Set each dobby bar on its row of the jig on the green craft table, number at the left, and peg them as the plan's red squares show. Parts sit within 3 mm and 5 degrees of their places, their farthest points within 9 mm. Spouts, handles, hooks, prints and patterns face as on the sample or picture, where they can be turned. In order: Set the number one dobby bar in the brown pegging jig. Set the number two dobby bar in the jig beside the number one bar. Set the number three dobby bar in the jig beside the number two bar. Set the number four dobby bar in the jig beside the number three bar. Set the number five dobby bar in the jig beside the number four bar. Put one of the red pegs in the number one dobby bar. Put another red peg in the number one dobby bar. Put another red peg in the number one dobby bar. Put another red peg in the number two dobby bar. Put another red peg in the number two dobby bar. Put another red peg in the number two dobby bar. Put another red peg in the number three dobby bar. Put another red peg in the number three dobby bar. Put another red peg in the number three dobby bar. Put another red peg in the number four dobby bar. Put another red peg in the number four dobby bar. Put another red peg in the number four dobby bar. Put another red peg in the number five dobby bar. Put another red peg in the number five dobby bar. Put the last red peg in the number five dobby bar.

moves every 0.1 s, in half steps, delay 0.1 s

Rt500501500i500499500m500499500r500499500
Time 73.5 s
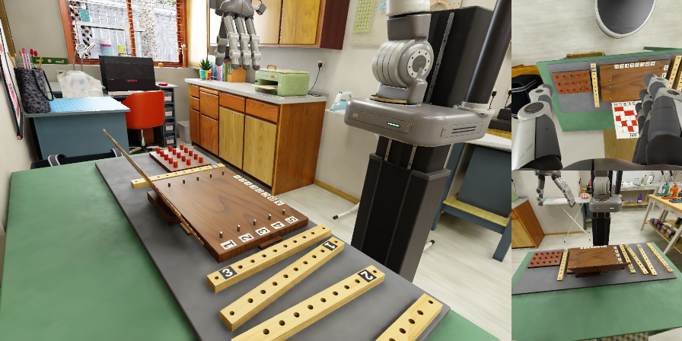C522 R482501461500600500549500413152t500408676i530590678m500590678r470590678e576402452

R502504491t500509500i500491500m500491500r500491500
R507510480500498500500t500512500i500488500m500488500r500488500
R513520458t500511499i500489499m500489499r500489499
R520532435500496500500t500508499i500490499m500490499r500490499
R526540419500496500500t500507500i500489500m500489500r500489500
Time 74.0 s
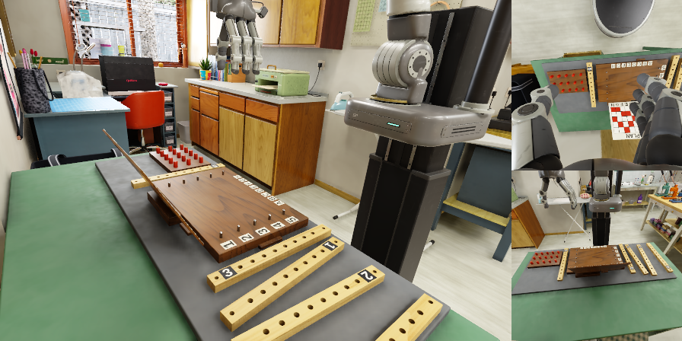C522 R484504454500600500550500413134t500420676i530577678m500577678r470577678e576401452

R527544412500496500500t500506500i500488500m500488500r500488500
R529546409500494500500t500507500i500488500m500488500r500488500
R529546406500494500500t500507500i500488500m500488500r500488500
R528546407500494500500t500508499i500488500m500488500r500488500
R529546409497494500500t500509499i500488500m500488500r500488500
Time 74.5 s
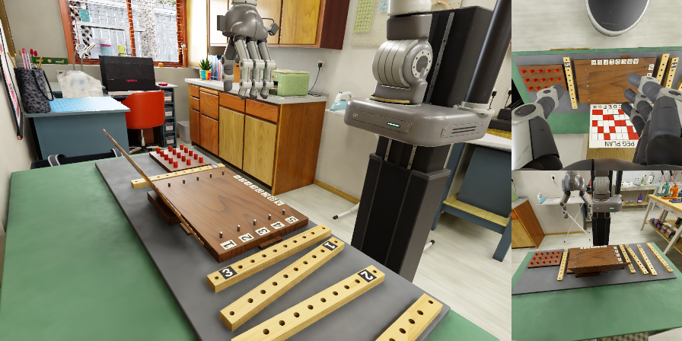C522 R491517429500600501554501416107t500429676i530559678m500559678r470559678e577402448

R528546407497494500500t500510499i500488500m500488500r500488500
R528546407500494500500t500510500i500488500m500488500r500488500
R528546407500494500500t500511500i500488500m500488500r500488500
R528546407497494500500t500511500i500488500m500488500r500488500
R529546409497496500500t500511500i500488500m500488500r500488500
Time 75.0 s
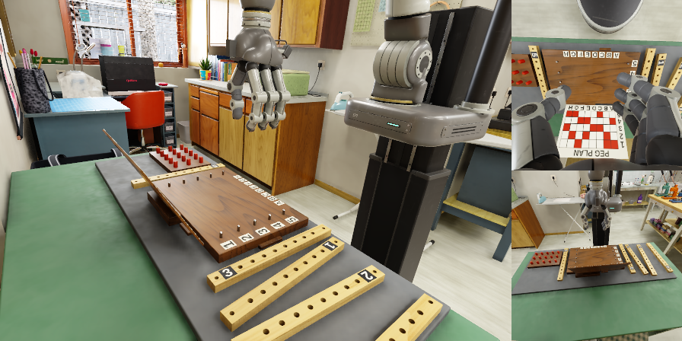C522 R499530403500600501559501419075t500443676i530541678m500541678r470541678e572404440

R529546409499496502500t500512500i500488500m500488500r500488500
R529546406499494502500t500512500i500488500m500488500r500488500
R528546407497494500500t500512500i500488500m500488500r500488500
R528546407498494499500t500512500i500489500m500489500r500489500
R528544407500494500500t500512500i500495500m500495500r500495500e484530439
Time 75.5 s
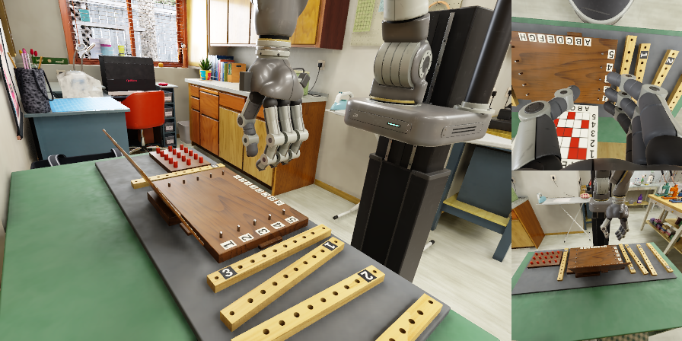C522 R507543378500600501563500422041t500459676i530523678m500523678r470523678e566409427

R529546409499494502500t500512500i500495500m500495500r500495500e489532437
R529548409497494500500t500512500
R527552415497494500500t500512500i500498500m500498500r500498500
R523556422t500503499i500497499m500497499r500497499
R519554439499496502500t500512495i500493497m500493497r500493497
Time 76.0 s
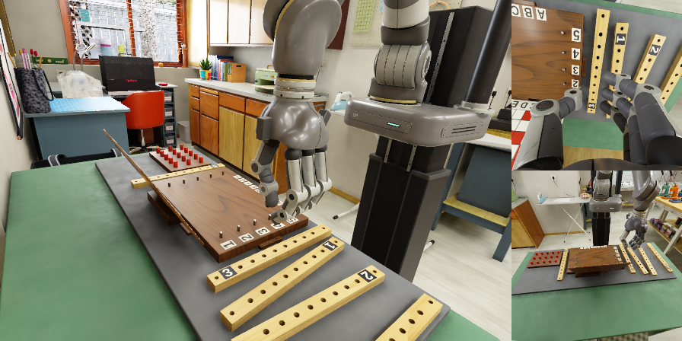C522 R515557353500600501567500426018t500476676i530517678m500517678r470517678e561419410

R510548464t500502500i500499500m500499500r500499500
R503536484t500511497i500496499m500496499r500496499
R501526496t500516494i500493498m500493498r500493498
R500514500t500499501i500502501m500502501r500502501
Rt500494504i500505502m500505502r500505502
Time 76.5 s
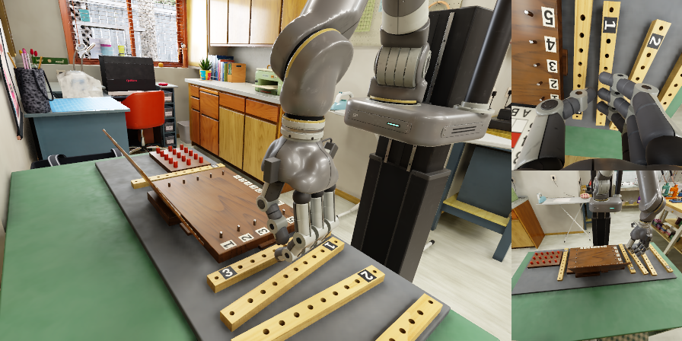C522 R517567345500600501568501427000t500489671i530510676m500510676r470510676e558427400

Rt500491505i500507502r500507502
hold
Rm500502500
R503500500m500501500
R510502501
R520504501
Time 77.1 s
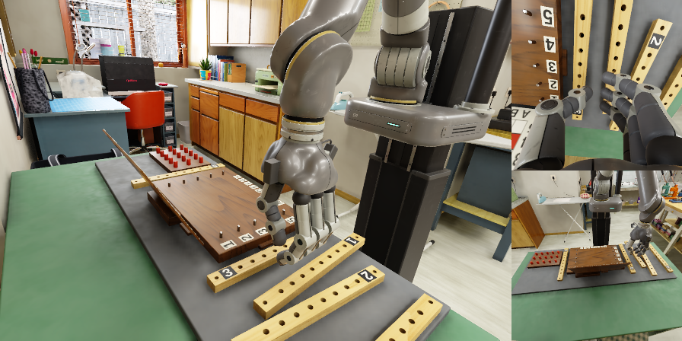C522 R517567345500600500568500426013t500481676i530517678m500517678r470517678e558427400

R539508504
R554512505
R557520505
R550528504
R527530502
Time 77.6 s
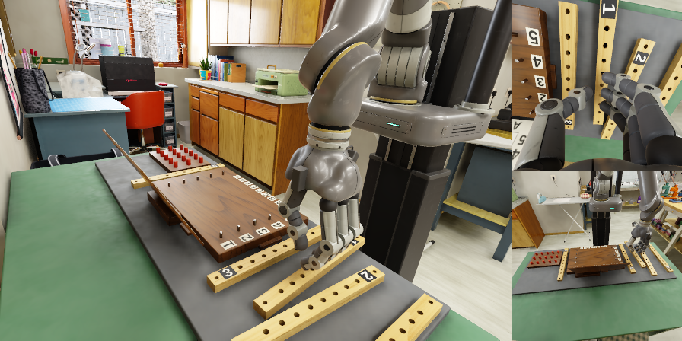C522 R528571346500600500568500426013t500481676i530517678m500517678r470517678e562426399

R509528502
R500524500
R500516500
R500512500
hold
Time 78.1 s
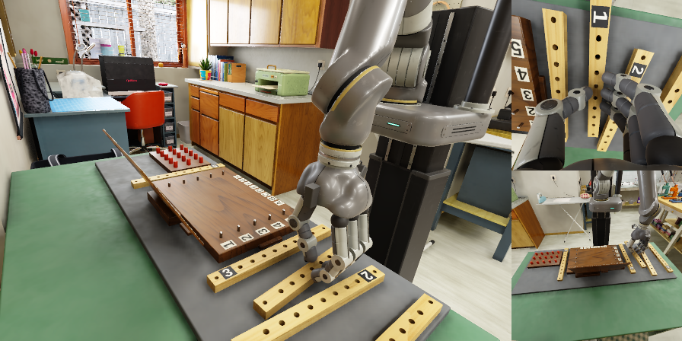C522 R532576346499600500568500426013t500481676i530517678m500517678r470517678e562428397

hold
R501512498t500505500
R503514497
hold
Rt500505500
Rt500506500
hold
Rt500506499
R504514495t500507499
R504502495
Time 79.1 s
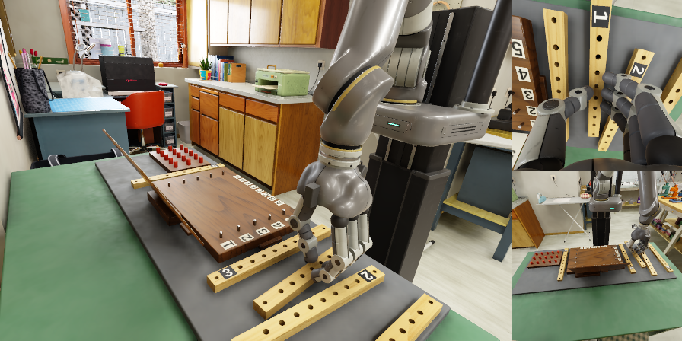C522 R531576346499600500568501426012t500482677i530518678m500518678r470518678e563428396

R503482497
R500452503498502499500t500507499e516472524
R494426513498508499500t500504498i500498499m500497499r500497499e524458539
R487438534498520499500t500511495i500493498m500492498r500493498
R474464549501530498500t500502500i500497500m500497500r500497500
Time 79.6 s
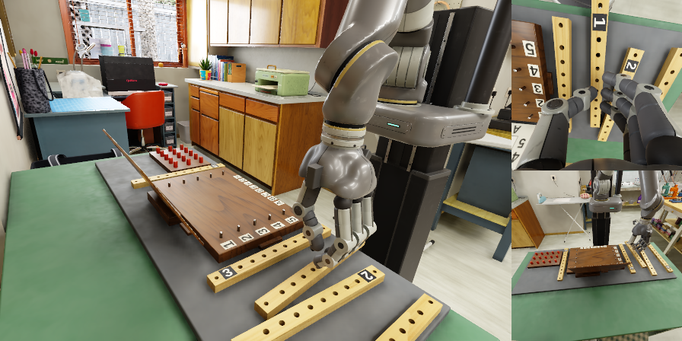C522 R532567347500600500566500425004t500490676i530517678m500517678r470517678e566422401

R465486555501536498500i500497501m500496501r500497501
R463496555500538500500i500498501m500496500r500498501
R461500554500538500500t500499501i500496500m500494500r500496500
R458500551500536500500i500495500m500494499r500495500
R454500547500536500500i500495500r500495500
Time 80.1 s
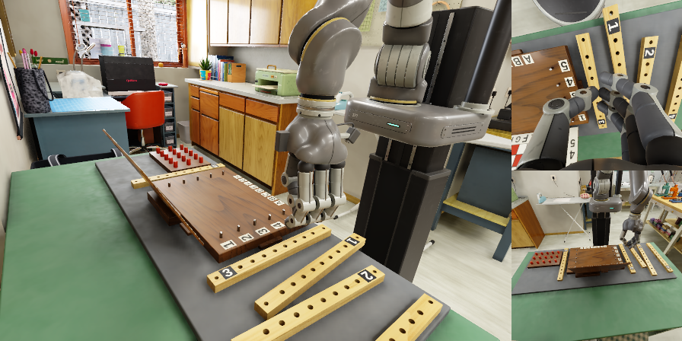C522 R523562361500600499537500407000t500491676i530512678m500512679r470512678e566417409

R451500544501538498500t500502499i500499500m500497499r500499500
R448500542503538500500t500504498m500496498r500500499
R447502539502536501500t500504499i500501500
R446500535500536500500
R443500532500536500500t500503499m500496499
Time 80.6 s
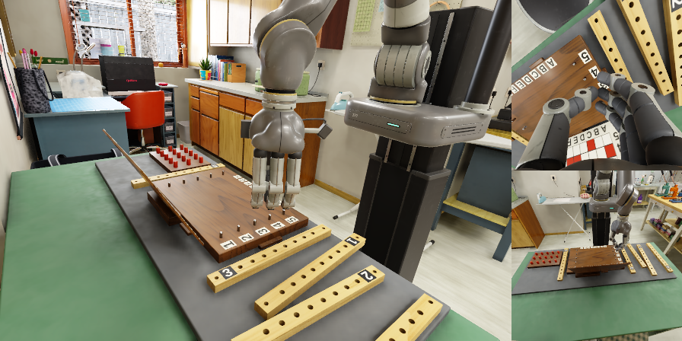C522 R509562374500600500503500400000t500491676i530509678m500511679r470508677e561418412

R440502530500536500500
R439500527500538500500e481516491
R439500524500538500500
R439500521500536503500
R438500520500536503500m500496498
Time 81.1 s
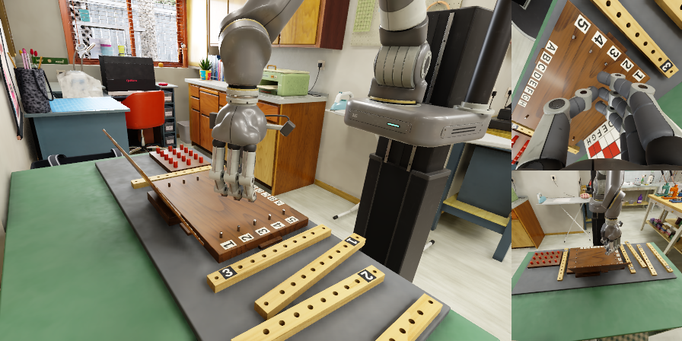C522 R492562382501600500467500406000t500492676i530509678m500511679r470509677e555422411

R437500517500536500500
R436500516500536500500t500502498
R434500514500538500500t500502499
R437502511500536500500
R441504510499532502500t500502499
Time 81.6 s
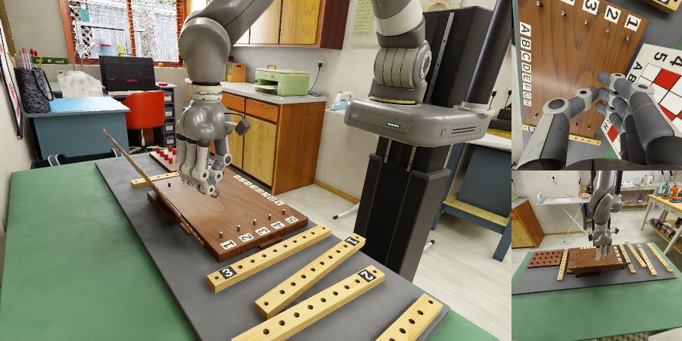C522 R475562386501600500436501423000t500492675i530509678m500511679r470509677e547429408

R455508506499526502500m500497499
R469510505502518501500t500502499
R483514504502510501500
R492516501499504502500
R497510500499502502500
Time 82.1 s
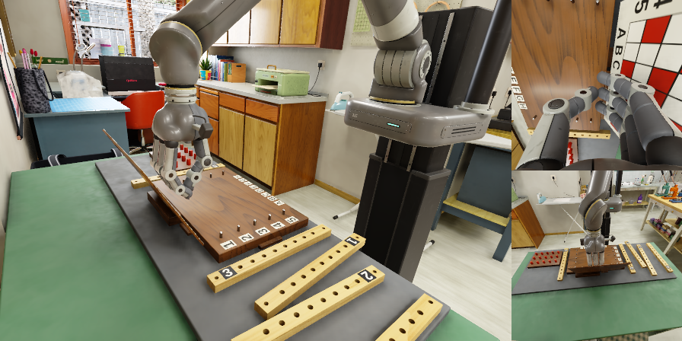C522 R464564388501600501421501439000t500491675i530509678m500511679r470509677e540436406

hold
hold
hold
R504488498500496500500t500501499
R511478494500492500500t500498500i500502500m500499499r500502501
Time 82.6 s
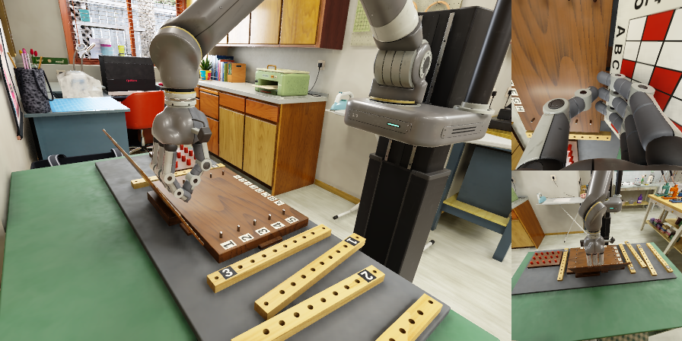C522 R463566388500600500421500439000t500491675i530509678m500511679r470509677e540437406

R526476485500484500500t500492500i500505500m500504499r500506501
R539480476500474500500t500489500i500508500m500507499r500508500
R548486470500468500500r500507500
R553494469501464498500
R555498468501462498500
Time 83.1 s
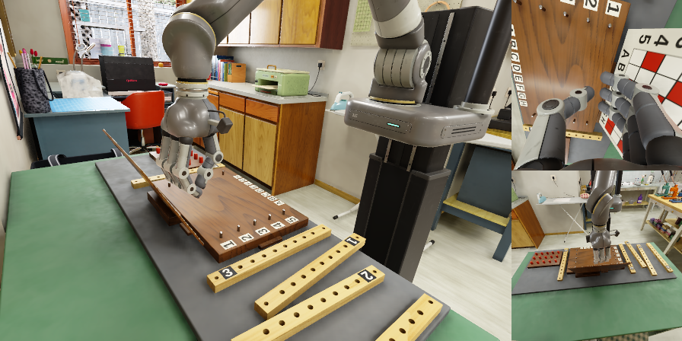C522 R471560383500600500433500425011t500482675i530516678m500516678r470515678e546431407

R553500467500464500500t500499500
R553500467500464500500t500501500m500499500
R553500469500464500500e525484495
R553500469500464500500e525486495
R555500468501464498500e523488498
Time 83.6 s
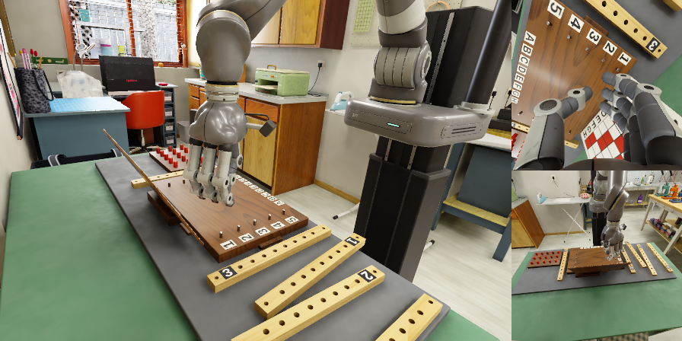C522 R486560374499600500464500407014t500481675i530517678m500517678r470517678e553426407

R555498468501462498500e520488499
R553500469498464499500e520488499
R553500467498464499500e520490499
R555500468500464500500e518492497
R555500468500464500500
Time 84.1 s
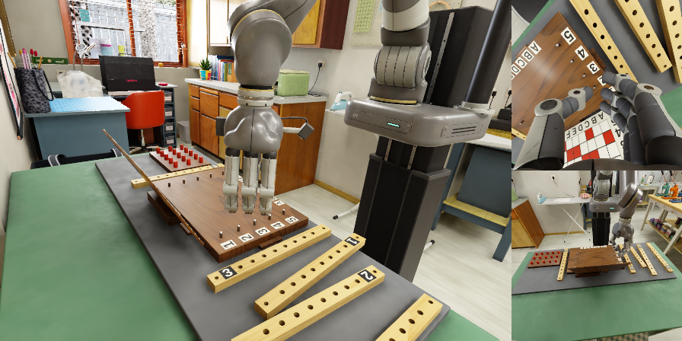C522 R501560365500600500499500400013t500481675i530517678m500517678r470517678e559422407

R553500469500464500500
R552500468500464500500
R553500467500464500500
R555500468501464498500
R555500468501462498500
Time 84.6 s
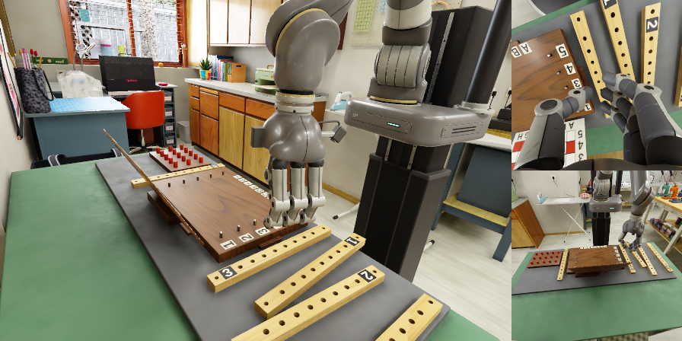C522 R516560356500600500533500406013t500481675i530517678m500517678r470517678e564420406

R553504469500464500500
R552512468500466500500
R545532473498470499500
R534552479498476499500
R520558489500486500500
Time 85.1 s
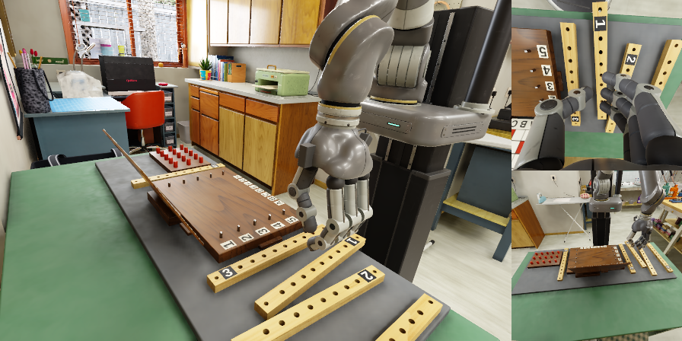C522 R530564348500600500563500422013t500481675i530517678m500517678r470517678e566421403

R507550495
R500534500
R499522502
hold
R500502500
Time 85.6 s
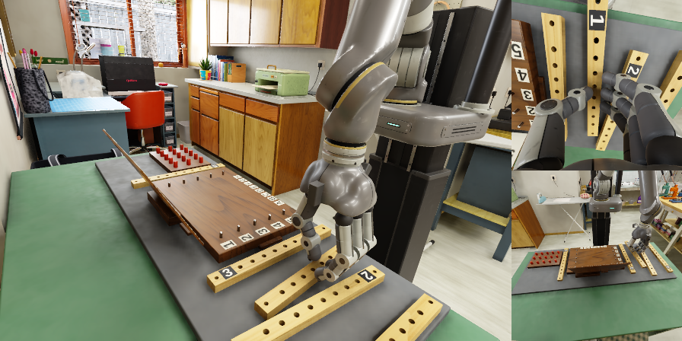C522 R533576346500600500567500426013t500481675i530517678m500517678r470517678e563427396

Rt500499501
hold
Rt500503500i500496500m500497500r500496500
R500504500t500504500i500495500m500496500
R500506500498498499500i500495500m500496500r500496500
Rt500504500i500495500m500496500r500495500
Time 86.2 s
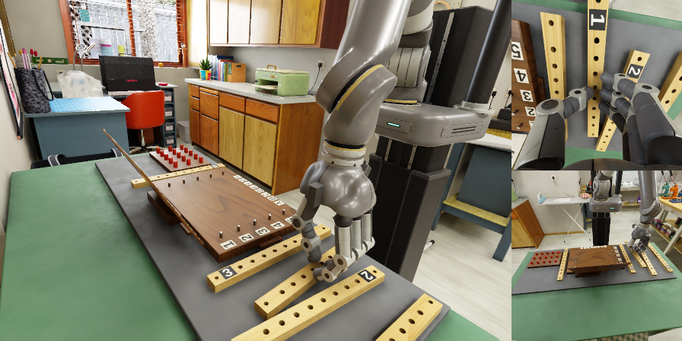C522 R533576346500600500567500426008t500483675i530514678m500514678r470514678e563427396

Rt500504500i500495500m500496500
Rt500504500i500494499m500496500r500495500
Rt500499500i500494499m500495500r500495500
Rt500504498i500496498m500498499r500498499
R499506502t500512495i500494497m500495497r500495497
R499500502t500520491i500490496m500492496r500491496
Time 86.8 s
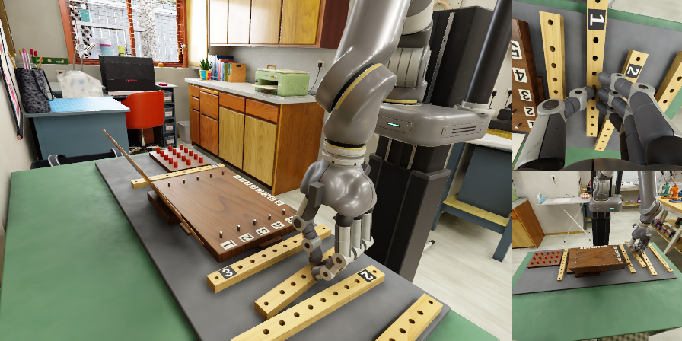C522 R533576346500600500568500427004t500483676i530510678m500510678r470510678e563427397

R500490503t500522490i500489495m500490495r500490495
R502478501
R500470500
R500472500
R500478500
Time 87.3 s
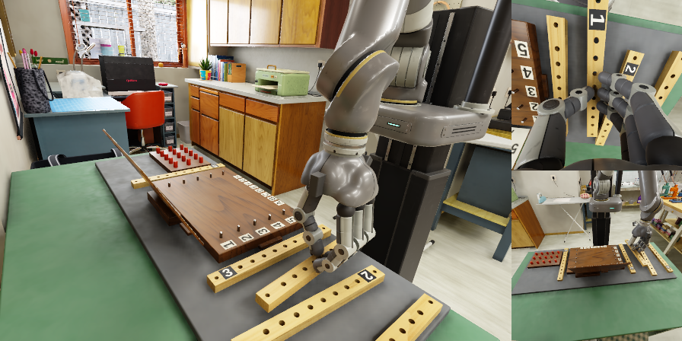C522 R533571346500600500568500427004t500484676i530511678m500511678r470511678e564425399

hold
hold
hold
hold
R499484502
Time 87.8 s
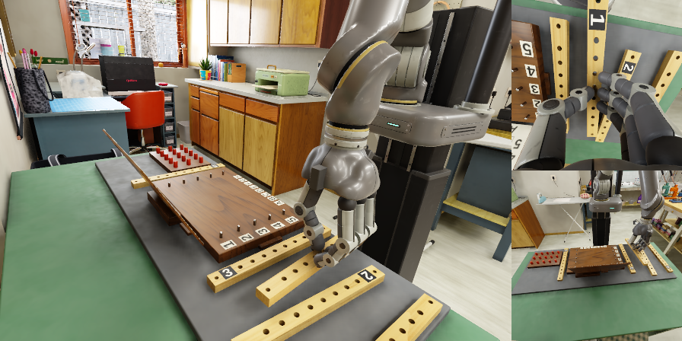C522 R533569346500600500568500427004t500484676i530511678m500511678r470511678e565424400

R498468506
R491460519500502500500e517476523
R485462535502506501500e515474529
R477474544500520500500e506478529
R471490552500532500500
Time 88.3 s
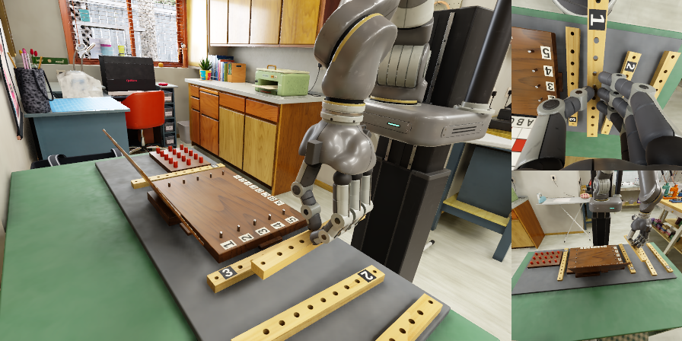C522 R531561351500600500565500424004t500484676i530511678m500511678r470511678e568419405

R467498550501536498500
R465500549501538498500
R462500547500538500500
R458500545502536501500
R455500543502536501500
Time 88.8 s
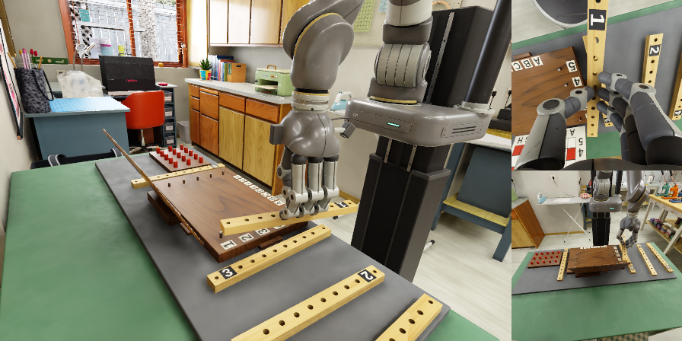C522 R521560365500600500534500406004t500484676i530511678m500511678r470511678e566416411

R453500539500536500500
R452500537500536500500
R450498533500538500500
R448500532500538500500
R447500528500536500500
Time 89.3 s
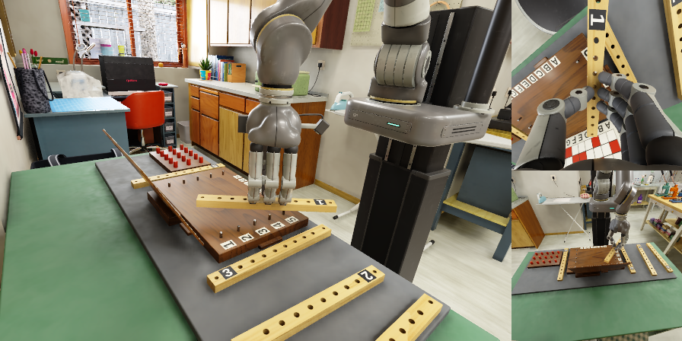C522 R507560375500600500499500400004t500484676i530511678m500511678r470511678e562417413

R444498525502536501500
R445500524502536501500
R445500521500536500500
R442498518499538502500
R439500518499538502500
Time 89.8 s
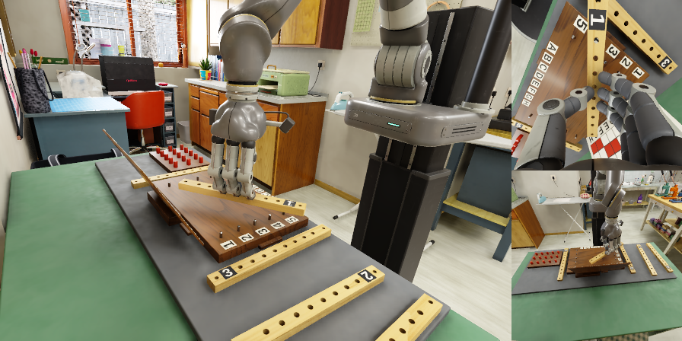C522 R492560382500600500464500407004t500484676i530511678m500511678r470511678e556421412

R442500515500536500500
R440500514502536501500e478526483
R443500511499536502500e479528482
R444500509499536502500e475528486
R445502508500534500500
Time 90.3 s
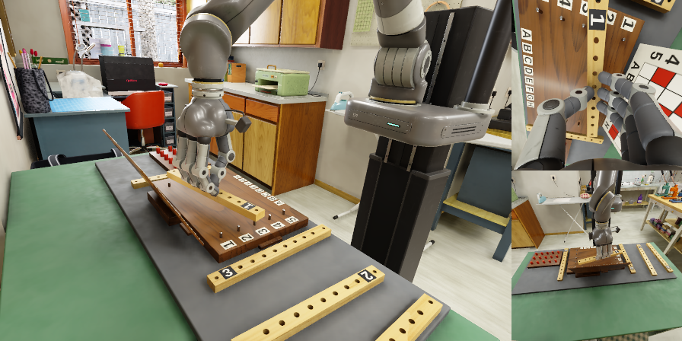C522 R476560386500600500434500425004t500484676i530511678m500511678r470511678e549427408

R455506506500526500500
R470512503500518503500
R485514502500510503500
R493514502500504500500
R497508500
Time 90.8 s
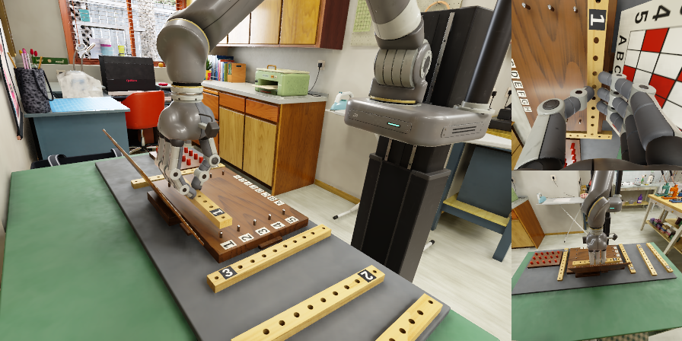C522 R467563387500600500421500439004t500484676i530511678m500511678r470511678e543434406

hold
hold
R502500501
hold
hold
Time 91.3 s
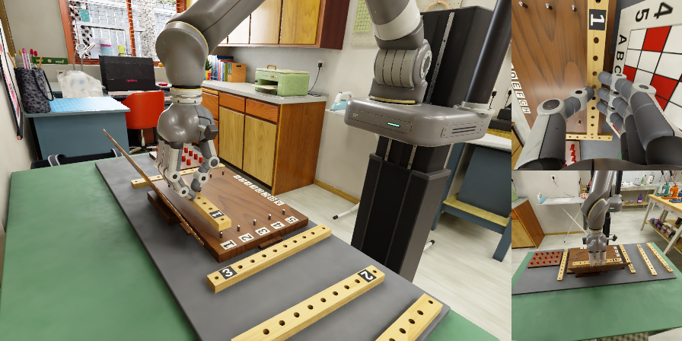C522 R466564387500600500420500439004t500484676i530511678m500511678r470511678e543435406

R498506499
R496514499
R497516500
R500512500
R501512498
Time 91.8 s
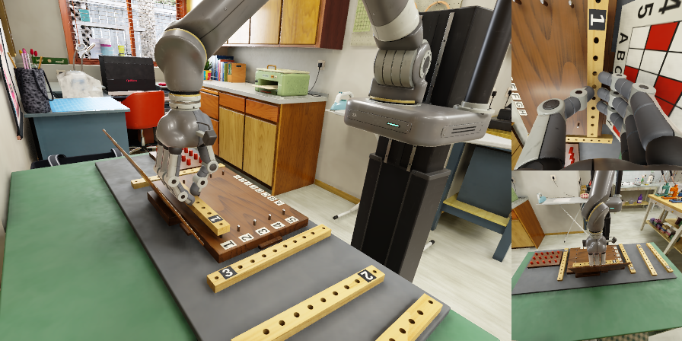C522 R466567387500600500421500439004t500484676i530511678m500511678r470511678e541436405

R501516498
R500516500
R500512500
hold
hold
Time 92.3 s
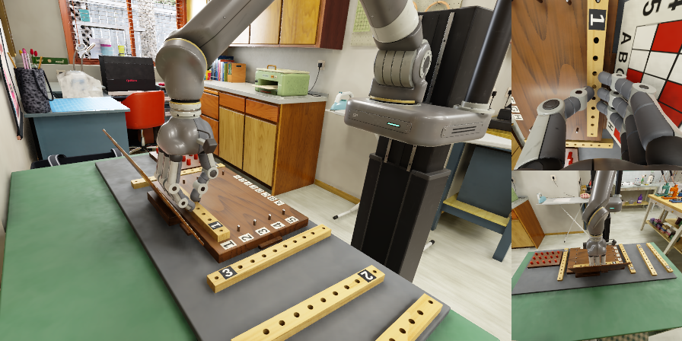C522 R466570387500600500420500439004t500484676i530511678m500511678r470511678e540438404

Rt500521490
R500500500t500516493i500493497m500494497r500493497
Rt500505498i500500499m500501499r500501499
R500496500t500498500i500506500m500506500r500506500
R500484500t500497500i500506500m500506500r500506500
R501470498t500496500i500506500
R516460485500490500500i500503500
R533458468500478500500t500499500i500501500
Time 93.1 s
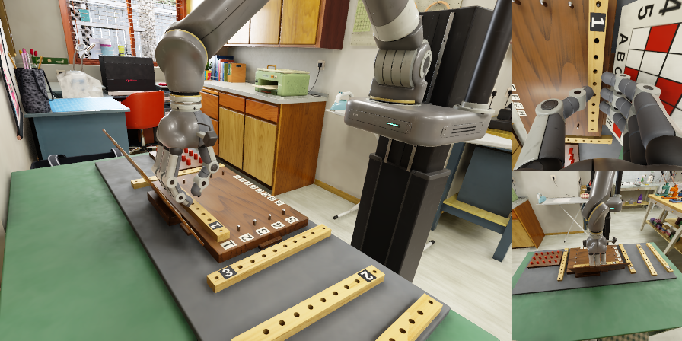C522 R466566386500600500421500439012t500481676i530517678m500517678r470517678e541436405

R545470457500470500500
R552484450500466500500
R553496448501462498500
R554500447501462498500
R554500447500464500500
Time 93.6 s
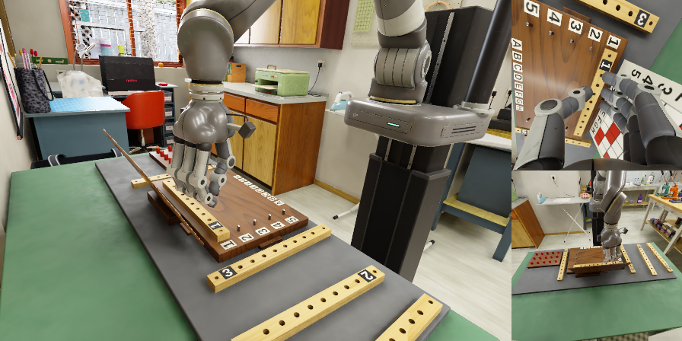C522 R480560373500600500444500417013t500481676i530518678m500517678r470517678e549429405

R554498447500464500500e527492487
R554500447500462500500e526494485
R554500447500462500500e522494487
R553500448500464500500e520496489
R553500448498464499500e519498490
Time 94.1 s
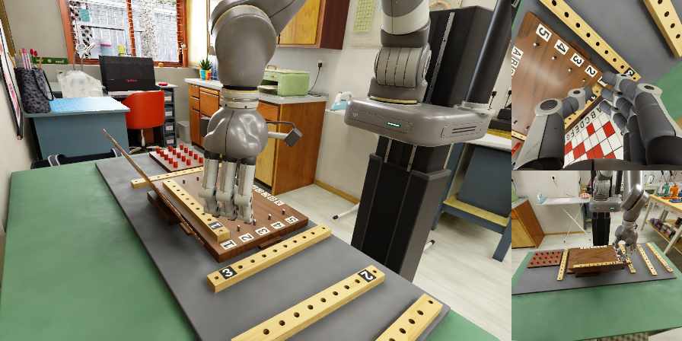C522 R495560358500600500477500403013t500481676i530518678m500517678r470517678e556427401

R554500447498462499500
R554498447500462500500
R554500447500464500500
R554500447500464500500
R556500448500462500500
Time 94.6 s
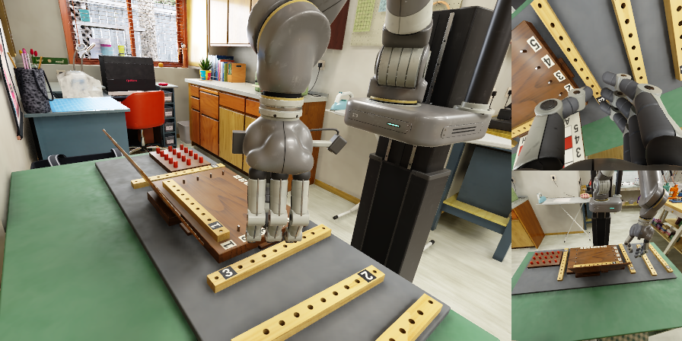C522 R510560344500600500513500401013t500481676i530518678m500517678r470517678e562427398

R555500449500462500500
R553504448500464500500
R552512447500466500500
R545532454500468500500
R537552466500474500500
